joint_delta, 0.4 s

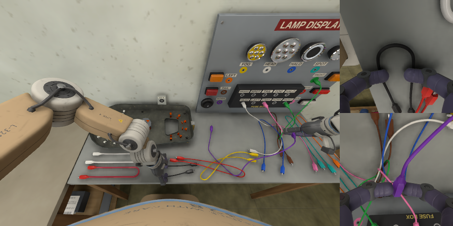R joints 85 84 -98 102 -58 -12 24, 377 -535 976, 35 -5 -94, 15 99 0, 10, tips 0 -11 129, 0 15 131. L joints 79 2 -123 102 -41 -20 3, 258 13 851, 1 -29 -96, 100 0 1, 18, tips 0 18 130, 0 -17 131. Torso joints 606. Base. Head 0 50. Camera 91 -3 1470, 64 0 -77, 0 -100 0

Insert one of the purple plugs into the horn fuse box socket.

R551308427159490659336490t500517488i500473481 L497499499501501496501502t500499500i500497502 B500500500
